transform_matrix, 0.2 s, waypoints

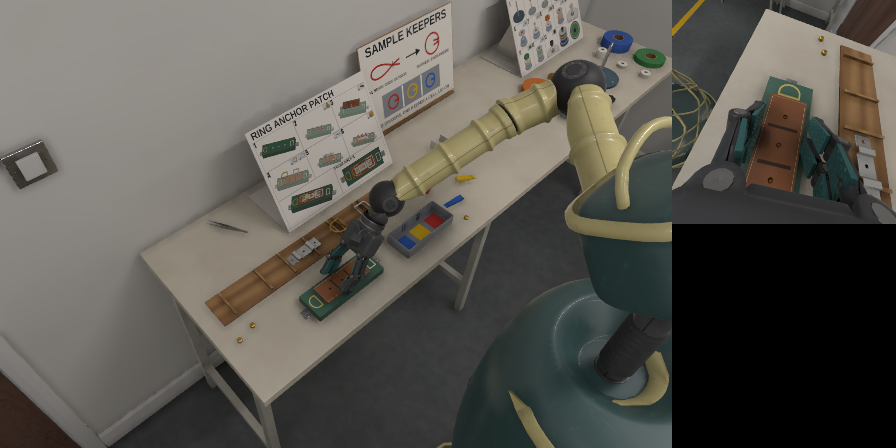R 625 -64 856, 2 65 -76, 100 -3 1, 57. Camera 69 470 1943, 48 -45 -75, -69 -73 0
matrix: 0.017 1.000 0.024 0.625 0.757 -0.028 0.652 -0.064 0.653 0.007 -0.758 0.856; gripper: 0.057

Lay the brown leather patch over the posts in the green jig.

matrix: 0.016 1.000 0.025 0.624 0.758 -0.028 0.652 -0.064 0.652 0.008 -0.758 0.851; gripper: 0.048
